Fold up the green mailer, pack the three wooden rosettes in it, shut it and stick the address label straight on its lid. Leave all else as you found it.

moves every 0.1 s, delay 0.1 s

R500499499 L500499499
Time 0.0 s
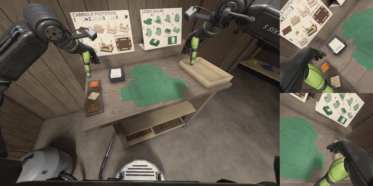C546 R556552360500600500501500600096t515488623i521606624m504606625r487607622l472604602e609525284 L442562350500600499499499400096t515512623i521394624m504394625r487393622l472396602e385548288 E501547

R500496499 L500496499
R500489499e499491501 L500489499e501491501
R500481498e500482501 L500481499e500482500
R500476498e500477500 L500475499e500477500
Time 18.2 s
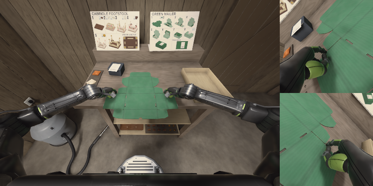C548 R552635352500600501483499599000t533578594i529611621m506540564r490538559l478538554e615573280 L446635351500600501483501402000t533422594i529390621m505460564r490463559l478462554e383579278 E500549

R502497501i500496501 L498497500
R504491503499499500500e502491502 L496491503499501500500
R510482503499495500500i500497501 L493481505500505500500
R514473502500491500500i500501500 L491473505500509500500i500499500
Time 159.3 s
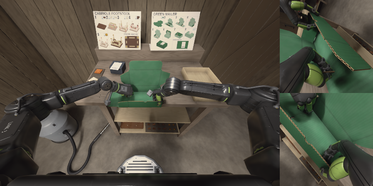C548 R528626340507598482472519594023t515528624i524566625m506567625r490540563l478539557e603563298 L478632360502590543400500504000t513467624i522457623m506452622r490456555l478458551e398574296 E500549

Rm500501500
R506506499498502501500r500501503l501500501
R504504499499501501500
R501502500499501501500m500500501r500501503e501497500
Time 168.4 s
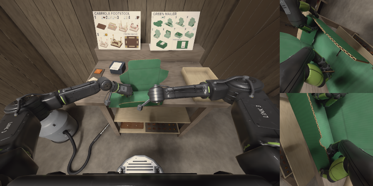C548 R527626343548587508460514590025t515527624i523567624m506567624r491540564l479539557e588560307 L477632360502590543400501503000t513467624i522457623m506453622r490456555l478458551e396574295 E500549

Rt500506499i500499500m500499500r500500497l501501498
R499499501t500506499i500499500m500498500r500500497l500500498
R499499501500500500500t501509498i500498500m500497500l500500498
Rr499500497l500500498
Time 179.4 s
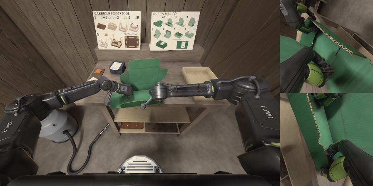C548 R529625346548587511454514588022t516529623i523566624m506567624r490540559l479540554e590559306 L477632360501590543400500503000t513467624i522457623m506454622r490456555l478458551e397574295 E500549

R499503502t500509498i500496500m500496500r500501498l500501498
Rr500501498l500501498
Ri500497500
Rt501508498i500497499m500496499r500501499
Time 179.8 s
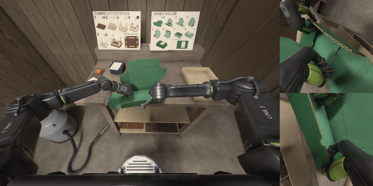C548 R529626347548587511454514588016t515533623i523562624m506564624r490541557l478542551e590559306 L477632360501590543400500503000t513467624i522457623m505454622r490456555l478458551e397574295 E500549

Rt501507499m500497500
Rt501505499i500499500r500501499
Rt501502500i500501501m500500501r499501499
Rt500501500r499501500
Rt500500501r500500502l501499501
R500500501t500499501m500501501r500499503l501499503
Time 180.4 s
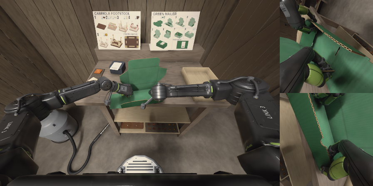C548 R529626347547587511454514588014t515533623i523562625m506561624r490542556l478542551e590559306 L477632360501590543400500503000t513467624i522457623m505454622r490456555l478458551e397574295 E500549

R503500501500501500500r500499504l501499503
R505501501500502500500r500499503l500499503
R506502501500502500500r500499503l500499503e503497499
R507502501500502500500t500498500i500503501m500503501r500500503
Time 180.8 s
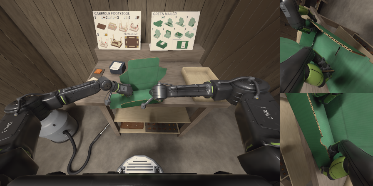C548 R530627347547587510456514589015t515532624i523562625m506562624r490541561l479540555e591559306 L477632360502590543400500503000t513467624i522457623m505454622r490456555l478458551e397574295 E500549

R507501501500503500500t500497500r500500502l501500502
R507501501r500500502
R506500501500502500500t500497500i501502500m500503501r500499503l500499502
R506500500500502500500m500504501r500500502l500500502
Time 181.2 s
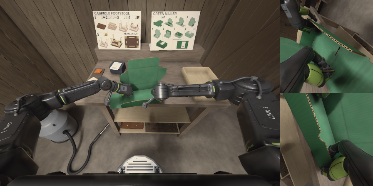C548 R533627348548587508459514590020t515529624i523565626m506564625r490541564l479540557e592559305 L477632360502590543400500503000t513467624i522457623m505454622r490456555l478458551e397574295 E500549

R504500500500502500500i500501500r500500502l500500502
hold
hold
R502496500
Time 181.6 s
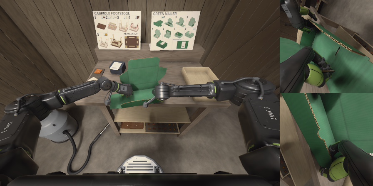C548 R534627348548588507460514591024t515528624i524566625m507567625r490540566l479539560e593559304 L477632360502590543400500503000t513467624i522457623m505454622r490456555l478458551e397574295 E500549

R503492500
R503490501m499500500
R503490501
R504492500501501505500m499497499
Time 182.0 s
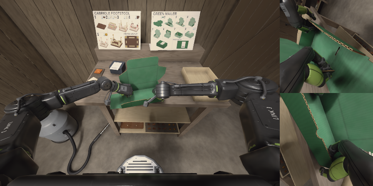C548 R535624347547588507460514591025t515528624i523566626m507569626r490540566l479539560e594557304 L478632360502591542400501503000t514467624i522456623m505454622r490456556l478458551e397574295 E500549

R504495500501501510500m499496499
R505497500501501512500m498495499
R505497500502501513500m498494498
R505497500502502513500m498493498
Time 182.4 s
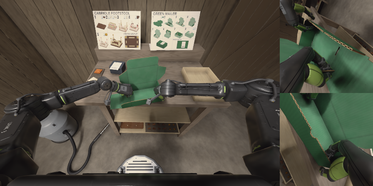C548 R535623347534594508459507591026t515527624i523566626m507570626r490540566l479539560e602559298 L478632360502591542400501503000t514467624i522456623m505454622r490456556l478458551e397574295 E500549

R505498500501502512500
R504502500501501507500m499492498
R503506500m499492497
R502509500500501500500m499491497e498502501
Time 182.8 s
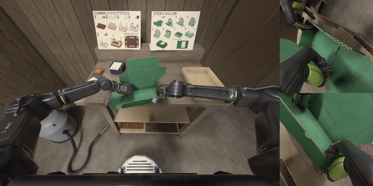C548 R535624348520597509459500591025t515527624i523566626m506568626r490540566l479539560e606561294 L478632360502591542400501503000t514467624i522456623m505454622r490456556l478458551e397574295 E500549

R502510500
R502511499
R502513499
hold
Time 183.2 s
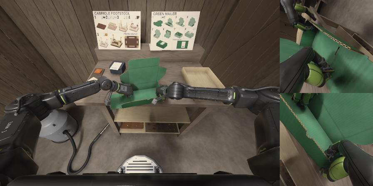C548 R535626349520597511460498592023t515527624i523566626m506565625r490540566l479539560e606562295 L477632360501590543400500503000t513467624i522456623m505454622r490456556l478458551e397574296 E500549

R503512498
Rm500497499
hold
hold
R502511498495500502500m500498500
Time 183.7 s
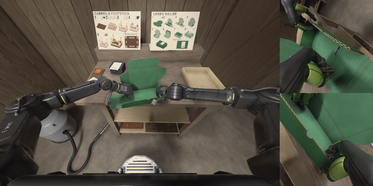C548 R535626349520597512460497592023t515527624i523566626m506564624r490540565l479539560e606562295 L477632360501590543400500503000t513467624i522456623m505454622r490456556l478458551e397574296 E500549

R502511498494500505500r499501502
R502511498493500507500m500499500
R501511498493500507500m499500500
R500512498493500507500m499501500
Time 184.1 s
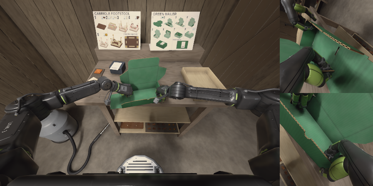C548 R535626349512599509460496592022t515528624i523566626m506563625r490540566l479539560e608562293 L477632361501590543400500503000t513467624i522456623m505454622r490456556l478458551e397574296 E500549

R500512498492500507500m500501500
R500512498492500507500m500502500
R499513499493500507500m501502501
hold
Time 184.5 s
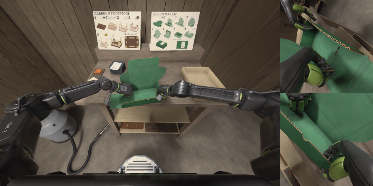C548 R534625349502600505460496592023t515528624i523566626m506565625r490540565l479539560e610562291 L477632361501590543400500503000t513467624i522456623m505454622r490456556l478458551e397574296 E500549

R500514498r500501502
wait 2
R500511498
R500507499r501502502
R500503500
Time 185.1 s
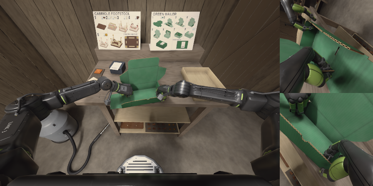C548 R534625349501600504460496592023t515528624i523566626m507566626r490540566l479539560e610562291 L477632361501590543400500503000t513467624i522456623m505454622r490456556l478458551e397574296 E500549

R499500500t500495500i500505500m500505500
R498498500m500506499
R498496499m499506499r500500501
R498494499m499504500
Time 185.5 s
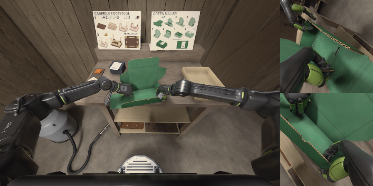C548 R534624348500600501460499592032t515523624i523570626m507570625r491541567l479539560e610561290 L477632360501590543400500503000t513467624i522457623m505454622r490456556l478458551e396574295 E500549

R498493499499500500500t500496500i500504500m499506500
R498486498m500506500r499499499e499490502
R498479498
R498476498
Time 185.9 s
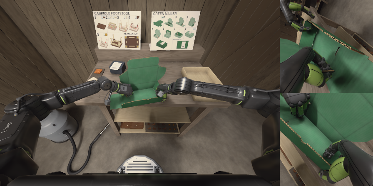C548 R533620347500600500460500592041t515520624i523574626m506577625r490541567l479539560e610557291 L477632360502591542400500503000t513467624i522456623m505454622r490456555l478458551e396574295 E500549

R497477498m500499500r500500499
R498485499m500498500
R498495499m500497500
hold
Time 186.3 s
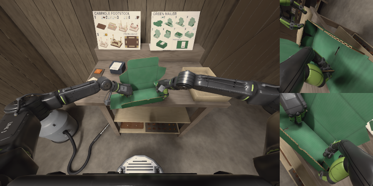C548 R533612347500600500460500592042t515519624i523574626m506577625r490540566l479539560e611555291 L477632360502591542400500503000t513467624i522457623m505454622r490456555l478458551e396574295 E500549

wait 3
Rm500499501
hold
hold
R499502499506499503500t500497500i500503500m500503500
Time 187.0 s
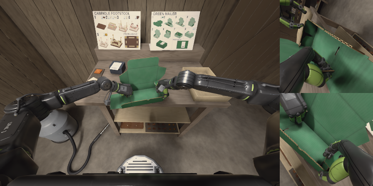C548 R532612347500600500460500592041t515519624i523574626m506575626r490540566l479539560e610555291 L477632360502591542400500503000t513467624i522457623m505454622r490456555l478458551e396574295 E500549

R500504498511499505500
R501504497513499506500t500498500m500504500
R501504497514499506500m500503500
R501505498514499506500
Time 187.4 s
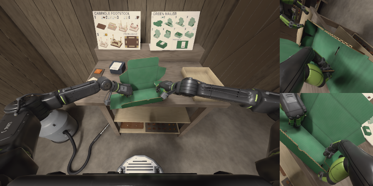C548 R532614347492598519460479589046t515517624i524577626m506578625r490540566l479539560e615561284 L477632360502591543400500503000t513467624i522457623m505454622r490456555l478458551e396574295 E500549

R501505498514498507500
R500505498514498507500
R500506498513499506500t500503500i500496500m500496500
R500504500511498505500t500505500i500498500m500498500r500500499
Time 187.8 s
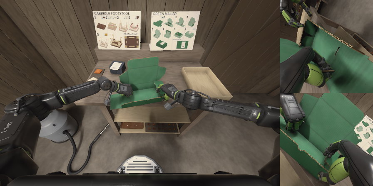C548 R532616347482591538461458582046t515517624i523577626m506578625r490540566l479539560e619569277 L477632360502591543400500503000t513467624i522457623m505454622r490456555l478458551e396574295 E500549

R500503501508497504500t501509499i500496499m500495499r500500497l500500498
R500502502507497504500t501513498i500494499m500493499l501500497e503507491
R500502502507497504500t501508499i500495499m500495499r500500497
R500502502507497503500t500507499i500495500m500495499r500500497l501501497
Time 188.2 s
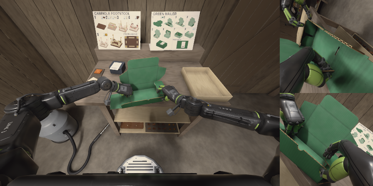C548 R532617348474584548460446574028t516528623i523570625m506572624r490540563l479539557e620573272 L477632360502590543400500503000t513467624i522457623m505454622r490456555l478458551e396574295 E500549

R500501502507496503500t500499500i500500501m500499500r500500497
R500501503506496504500t499499500i500499500m500499500r500500497l500500498
R501502503506496504500t500500501i500499500m500499501r500501497l500500498
R500502502505497503500
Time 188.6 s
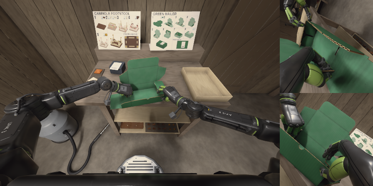C548 R533617349466577554459437566026t516528623i523568625m506570624r490541560l479540554e621577268 L477632360502590543400500503000t513467624i522457623m505454622r490456555l478458551e396574295 E500549

R500501502504498502500t500502500i500499500m500498500l500501499
R499501502503498502500t499501500m500499500r500501499
R499501502503499502500t499502500i500498500m500498500
R499501502500500500500m500498500
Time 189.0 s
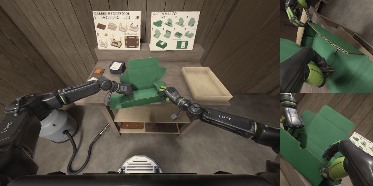C548 R533618350463573557460432561024t516530624i523567625m506569625r490542558l479541553e620581265 L477632360501590543400500503000t513467624i522457623m505454622r490456555l478458551e396574295 E500549

R498501502497502498500t500503499i500498499m500498499
R498501502495503497500t500503499i500498500
R499502502495502497500t500504499i500498500m500497500l500500499
R499501501497501498500t500502499m500498500
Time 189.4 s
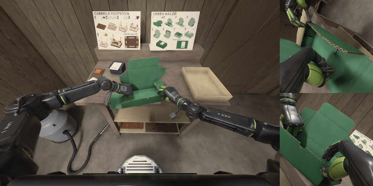C548 R533618350467578553459437566020t516531623i523565625m506568624r490542558l478541553e620578268 L477632360501590543400500503000t513467624i522457623m505454622r490456556l478458551e396574295 E500549

Rt500501500l501500500
R499502501i500501500m500499500r500500501
Rl500500501
R500502501499500499500t499500500r500500501l500499501
R500502501496497497500t499498500i500502500m500500501r500500502l500499502
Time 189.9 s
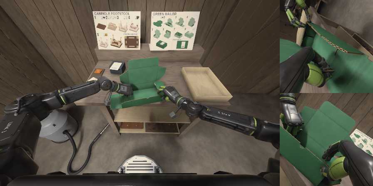C548 R533618350467578553459438567020t516531623i523565625m506568624r490542559l479541553e620577269 L477632360501590543400500503000t513467624i522457623m505454622r490456556l478458551e396574295 E500549

R501501500493494494500t499494501i500504501m500502501r500498503l501498503
R502502500491492493500t500492501i500506501m500503501r500498504l500499506
R503502500491492494500t500491501i500507501m500505501r500498504
R503503500493491496500t500490500i500509500m500509500r500500502
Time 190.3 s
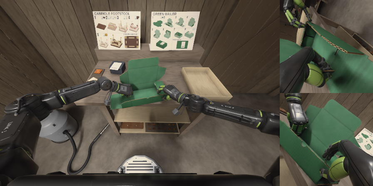C548 R534618350469586541447449568033t515523624i523571626m506572625r491540563l479539559e621566273 L477632360501590543400500503000t513467624i522457623m505454622r490456556l478458551e396574295 E500549

R504503500496490497500m500509501r500500502
R504503500498489498500m500508501
R503502501498489498500t500498500m500505501
R503501501498490498500
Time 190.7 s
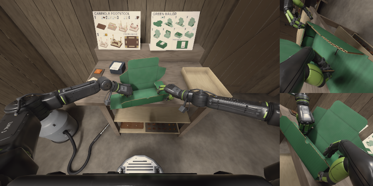C548 R536619349466588533436453560048t515516624i523578625m506581625r491540565l478539560e621558276 L477632360501590543400500503000t513467624i522457623m505454622r490456556l478458551e396574295 E500549

R503501500498490499500t500494500i500506500m500507500
R503502501499489499500t500493500i500507500m500507500
R504502502499488499500m500506500
R504501502500488500500
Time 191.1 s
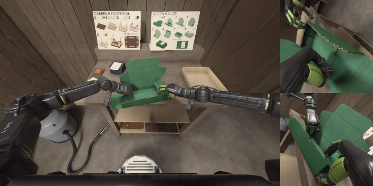C548 R538619349462589525426455549061t515510624i524584626m506589625r491540565l478539560e619551280 L477632360501590543400500503000t513467624i522457623m505454622r490456556l478458551e396574295 E500549

R504501501500488500500m500501500
R504501501500488500500m500498500
R504501502500489500500t500495500i500505500m500502500
R503502502500490500500t500495500
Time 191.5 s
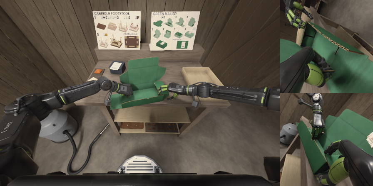C548 R540620350458589519419454535065t515508624i524586626m506591625r491540565l478539560e617549283 L477632360501590543400500503000t513467624i522457623m505454622r490456556l478458551e396574295 E500549

R502501503500491501500i500504500m500501500
R502501503500491501500
R502501503500491501500m500498500
R502501504500491501500
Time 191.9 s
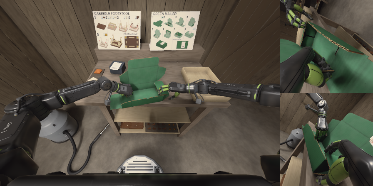C548 R541620351454588513416452524073t515504624i524590626m506593625r491540565l478539560e614550287 L477632360501590543400500503000t513467624i522457623m505454622r490456555l478458551e396574295 E500549

R502501504500491501500t500501500i500498500m500495500
R501501505500489501500t500506500m500497500l500500499
R501502506500487502500t501509500i500496500m500496500r499501498l500500498
R500502507500487502500t501508500i500496500m500496500l501500497
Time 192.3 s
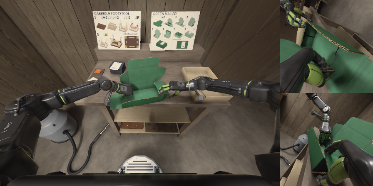C548 R542621353449586505414449509067t515509624i524590625m506592625r490540565l478539559e608553293 L477632360501590543400500503000t513467624i522457623m505454622r490456556l478458551e396574295 E500549

R500502507500487502500t500501500i499500500m500495500r500500501l501500501
R499501506500488502500i500501500m500495500
R498501505500490502500m500495500r500500502l500500502
R497500505500490502500m500495500
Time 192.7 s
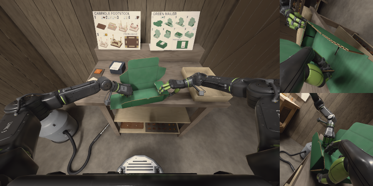C548 R542621355445584495417445493064t515511624i524590625m506590625r490540566l479539560e600557300 L477632360501590543400500503000t513467624i522457623m505454622r490456555l478458551e396574295 E500549

R496500505500491502500t500499500m500495500
R497500504500495501500t500500501i500499500m500499500
Rt500507500i499495500m500497500r500500499l500500499
Rt500508499r500500498l500500498
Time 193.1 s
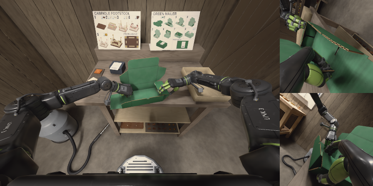C548 R541621356444582491419443486062t515512625i524589625m507588625r490540566l479539560e594561303 L477632360501590543400500503000t513467624i522457623m505454622r490456556l478458551e396574295 E500549

Ri500497500r500500497l500500497
R498500500500500499500t500497500i500496500m500500501r500500501l500500501
R497497500501499496500t500504500i500497500m500497500r500500501l501500501
R495494500501498493500t500506500i500497500m499496500r500501499l501500499
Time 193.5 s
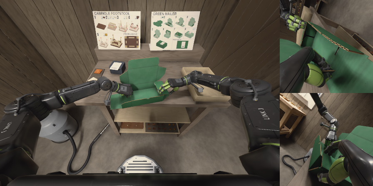C548 R541620356446583491418445485057t515514624i523585625m507587625r490540565l478539559e593560304 L477632360501590543400500503000t513467624i522457623m505454622r490456555l478458551e396574295 E500549

R493495499501499491500r500500497
R493497499502500491500t500509499i500496500m500496500r500500497l500500497
R493498499502500491500t500511499m500495500r500500497
R493499499501500492500t500512499i500496500r500500497l501501498
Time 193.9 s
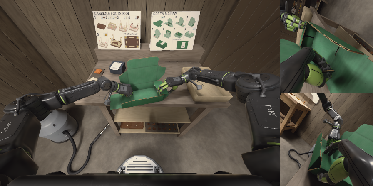C548 R539619356456590492412456483056t515514624i523583625m507586625r490540562l479539556e594553304 L477632360502591542400500503000t513467624i522457623m505454622r490456555l478458551e396574295 E500549

R492500498501500491500t501514498i500496500m500494500r500500497l501501498e502492500
R492500498502500490500t501515498i500495500m499493500r500501498l500501498e502491499
R492500499502500490500t501516498i500494500m499492500r500501498l500501498e499489500
R493501499502500489500t501517497m500491499r500501499e497489502
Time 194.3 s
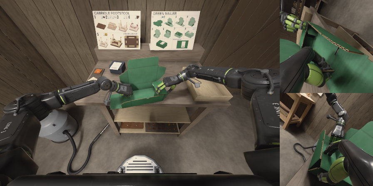C548 R537619356468595494407468482055t515515625i524583625m507586625r490541559l479541553e595549303 L477632360502591542400500503000t513467624i522457623m505454622r490456555l478458551e396574295 E500549

R493502499502500486500t501517497i499492500m500490499e497487500
R492504499503500484500t501520496r500501501l500500501e494487503
R494505499502500488500t501522496m499491500e495491502
Rt501524496i499493499m499491500e496497502
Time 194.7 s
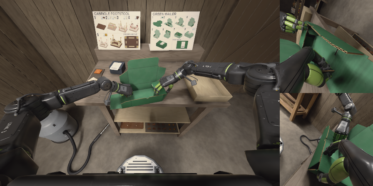C548 R536618356483599498403483482055t515512625i523580625m507584623r490542559l478541554e594545304 L477632360501590543400500503000t513467624i522457623m505454622r490456555l478458551e396574295 E500549

hold
Rt502527495i500493499m499490500
R497507500500500497500t501521497i500494500m499492501
R499507500499501503500t500507499i500498500m500497500
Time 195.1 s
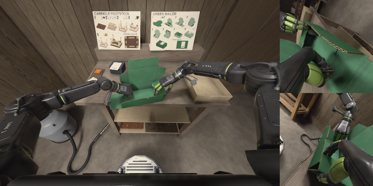C548 R536619356483598497403482482055t515512625i523580625m507584623r490542559l478541554e594545304 L477632360501590543400500503000t513467624i522457623m505454622r490456555l478458551e396574295 E500549

R501506501498503509500t500499500i500501500m500501500
R502504501497503513500
R502502501497503514500
R500500501498502509500m500498500
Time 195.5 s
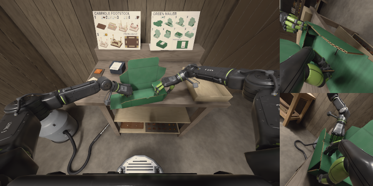C548 R536619356464593495408464487058t515510625i524581625m507585623r490542559l478541554e597553302 L477632360501590543400500503000t513467624i522457623m505454622r490456555l478458551e396574295 E500549

R497499499t500504500i500498500m499500502r500498507l500498506
R494499498500500501500t501512499i500495500m499496502r500499505l501498504
R495501499t501520498i499491500m499493501r499500501l501500500
R496501499t501520497i499491499m500492499r500500497
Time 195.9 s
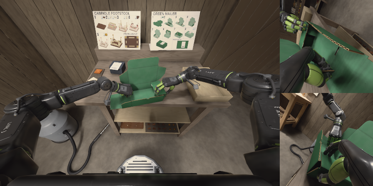C548 R535620356461592494409461487049t515516624i524578625m506581625r490541564l479539557e597554302 L477632360502590543400500503000t513467624i522457623m505454622r490456555l478458551e396574295 E500549

Rt500512498i499492499r500500497
Rt500504500i500496500m500498500r500500497l500500498
Rl500500498
Rt500503500i500498500m500500501r500501498
R500500500500500502500t500502500m500501501
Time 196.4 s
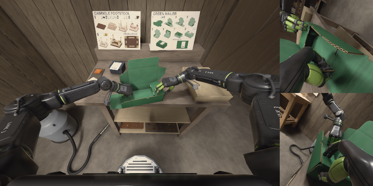C548 R535619356461592494409461487045t515517624i523576625m506578625r490541559l479540554e597554302 L477632360501590543400500503000t513467624i522457623m505454622r490456555l478458551e396574295 E500549

R501500500500500504500i500499500m500502500r500501501l500500501
R502500500499501504500t499501500r500500502l500500502
R501500500499501504500t499501500r500499503
R500500500500500503500t499500500i501500500l500500502
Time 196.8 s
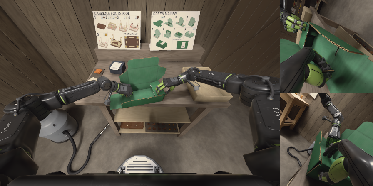C548 R536619356456589494411455489047t515516625i523576625m506580625r490541561l478540555e598557301 L477632360501590543400500503000t513467624i522457623m505454622r490456555l478458551e396574295 E500549

Rr500499502
Rl501499502
Rt500501500r500500502
Rt500503500i499499500
R497500499t501506499i499497500m500498500r500501499l500501499
R495501499500500498500t501507499m500497500r499500497l500501498
